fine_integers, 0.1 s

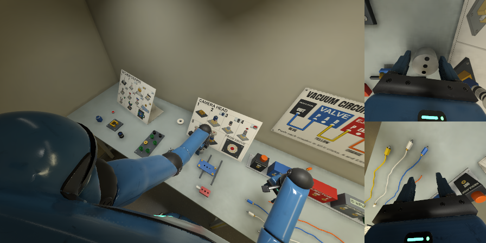R 437 -278 147, 0 0 -100, 71 70 0, 54. L 586 125 20, 0 0 -100, 97 -26 0, 71. Base. Camera 99 33 901, 57 28 -77, 44 -90 0
43672,-27785,14717,-12115,-28982,5,5355,58567,12495,1981,24896,19153,26,7106,0,0,0

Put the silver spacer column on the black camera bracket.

43662,-27776,14734,-12116,-28983,4,5355,58563,12494,2056,24893,19150,32,3106,7,7,1
